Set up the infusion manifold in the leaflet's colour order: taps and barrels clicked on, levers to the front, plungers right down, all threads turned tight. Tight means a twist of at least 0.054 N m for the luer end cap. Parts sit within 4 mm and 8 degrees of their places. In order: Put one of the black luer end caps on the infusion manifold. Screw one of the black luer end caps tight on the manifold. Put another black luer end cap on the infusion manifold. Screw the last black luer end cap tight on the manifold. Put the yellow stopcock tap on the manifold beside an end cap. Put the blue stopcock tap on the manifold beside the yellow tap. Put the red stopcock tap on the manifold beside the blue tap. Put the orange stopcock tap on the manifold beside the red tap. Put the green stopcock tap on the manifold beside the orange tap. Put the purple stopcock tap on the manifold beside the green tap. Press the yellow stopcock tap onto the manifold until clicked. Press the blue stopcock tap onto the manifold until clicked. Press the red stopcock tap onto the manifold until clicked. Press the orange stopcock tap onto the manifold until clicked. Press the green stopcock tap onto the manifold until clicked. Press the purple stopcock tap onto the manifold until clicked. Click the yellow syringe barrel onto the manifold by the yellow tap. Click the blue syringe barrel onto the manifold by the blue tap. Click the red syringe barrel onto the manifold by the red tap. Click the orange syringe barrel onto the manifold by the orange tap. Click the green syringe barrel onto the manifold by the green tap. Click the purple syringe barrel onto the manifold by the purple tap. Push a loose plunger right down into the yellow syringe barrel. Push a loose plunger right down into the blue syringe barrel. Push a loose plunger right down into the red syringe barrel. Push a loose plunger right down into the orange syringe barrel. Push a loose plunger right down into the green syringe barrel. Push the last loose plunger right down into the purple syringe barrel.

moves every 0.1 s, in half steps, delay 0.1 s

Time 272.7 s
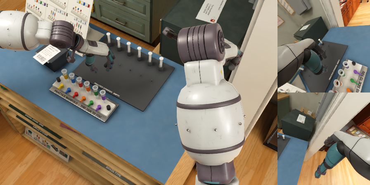C555 R549673383500600501577499564119t521486652i530630654m506630655e536694279 L455753460502600499408501461029t521467653i534417655m509417654e315690449

L499498609501488502500
L500502611503488501500
L500506611503488501500e525496507
L498510612503488501500e530494507
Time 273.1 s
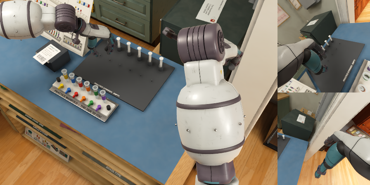C555 R549673383500600501577499564119t521486652i530630654m506630655e536694279 L454752483501600499411501454030t521467653i534417655m509417654e318690450

L499510609502488499500e537496509
L499516609502486499500
L499520609503486501500
L500524607503488501500
